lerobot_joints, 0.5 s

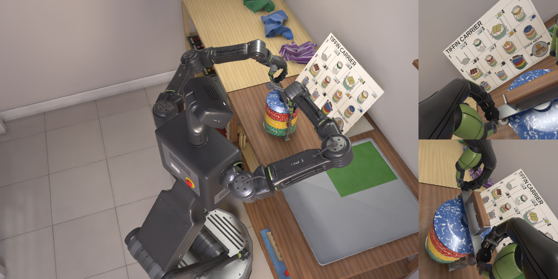R joints 117 32 -103 106 82 -64 58, 498 -49 1038, -1 0 -100, 93 36 -1, 22, tips 15 27 125, 23 63 125, 7 63 125, -10 42 58, -21 41 53. L joints 89 33 -68 92 66 -83 39, 573 112 1041, 0 1 -100, -96 29 0, 20, tips 16 -31 123, 23 -66 125, 6 -66 124, -10 -40 61, -21 -40 56. Torso joints 371. Base. Camera -470 -662 2286, 38 47 -80, 74 -67 -4
{"right_j1.pos": 116.5, "right_j2.pos": 32.1, "right_j3.pos": -102.7, "right_j4.pos": 106.3, "right_j5.pos": 81.7, "right_j6.pos": -63.6, "right_j7.pos": 57.8, "right_grip.pos": 22, "right_thumb_x.pos": 15.2, "right_thumb_y.pos": 26.5, "right_thumb_z.pos": 124.6, "right_index_x.pos": 23.4, "right_index_y.pos": 63.4, "right_index_z.pos": 125.3, "right_middle_x.pos": 6.7, "right_middle_y.pos": 62.7, "right_middle_z.pos": 125.1, "right_ring_x.pos": -10.0, "right_ring_y.pos": 42.0, "right_ring_z.pos": 58.1, "right_little_x.pos": -21.2, "right_little_y.pos": 41.1, "right_little_z.pos": 52.5, "left_j1.pos": 89.0, "left_j2.pos": 33.3, "left_j3.pos": -68.1, "left_j4.pos": 92.1, "left_j5.pos": 65.8, "left_j6.pos": -82.9, "left_j7.pos": 38.6, "left_grip.pos": 21, "left_thumb_x.pos": 15.5, "left_thumb_y.pos": -31.4, "left_thumb_z.pos": 123.5, "left_index_x.pos": 23.3, "left_index_y.pos": -66.3, "left_index_z.pos": 124.8, "left_middle_x.pos": 6.5, "left_middle_y.pos": -66.1, "left_middle_z.pos": 124.3, "left_ring_x.pos": -9.8, "left_ring_y.pos": -40.3, "left_ring_z.pos": 61.3, "left_little_x.pos": -21.1, "left_little_y.pos": -40.2, "left_little_z.pos": 55.5, "t1.pos": 370.8, "forward.pos": 0.0, "left.pos": 0.0, "turn_left.pos": 0.0}

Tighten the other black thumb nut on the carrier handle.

{"right_j1.pos": 116.6, "right_j2.pos": 32.1, "right_j3.pos": -102.7, "right_j4.pos": 106.4, "right_j5.pos": 81.7, "right_j6.pos": -63.6, "right_j7.pos": 57.9, "right_grip.pos": 6, "right_thumb_x.pos": 15.2, "right_thumb_y.pos": 35.9, "right_thumb_z.pos": 122.5, "right_index_x.pos": 22.7, "right_index_y.pos": 60.1, "right_index_z.pos": 124.0, "right_middle_x.pos": 6.2, "right_middle_y.pos": 58.1, "right_middle_z.pos": 123.5, "right_ring_x.pos": -10.1, "right_ring_y.pos": 42.2, "right_ring_z.pos": 57.6, "right_little_x.pos": -20.8, "right_little_y.pos": 41.2, "right_little_z.pos": 52.8, "left_j1.pos": 85.6, "left_j2.pos": 31.0, "left_j3.pos": -60.2, "left_j4.pos": 74.6, "left_j5.pos": 92.4, "left_j6.pos": -81.1, "left_j7.pos": -22.7, "left_grip.pos": 23, "left_thumb_x.pos": 15.5, "left_thumb_y.pos": -29.4, "left_thumb_z.pos": 123.6, "left_index_x.pos": 23.4, "left_index_y.pos": -67.9, "left_index_z.pos": 124.8, "left_middle_x.pos": 6.6, "left_middle_y.pos": -67.7, "left_middle_z.pos": 124.4, "left_ring_x.pos": -9.8, "left_ring_y.pos": -40.2, "left_ring_z.pos": 61.1, "left_little_x.pos": -20.4, "left_little_y.pos": -40.6, "left_little_z.pos": 54.7, "t1.pos": 370.7, "forward.pos": 0.0, "left.pos": 0.0, "turn_left.pos": 0.0}
